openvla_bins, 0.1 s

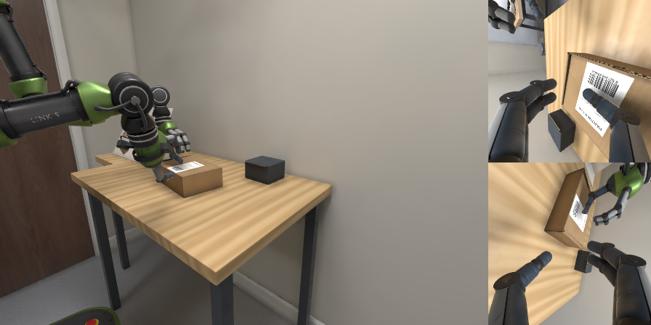R -198 -1 648, 11 28 95, 7 -96 27, 53, tips 0 -36 146, 12 35 147, -12 34 147. L -219 -29 829, 56 73 -38, -42 65 63, 39, tips 0 29 146, 12 -28 147, -12 -27 147. Base. Camera 325, 0 -96 -28

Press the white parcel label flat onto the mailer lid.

130 127 126 128 125 128 108 128 128 128 128 128 128 128 128 128 128 128 128 128 128 128 79 128 128 128 128 128 128 128 128 128 128 128 128
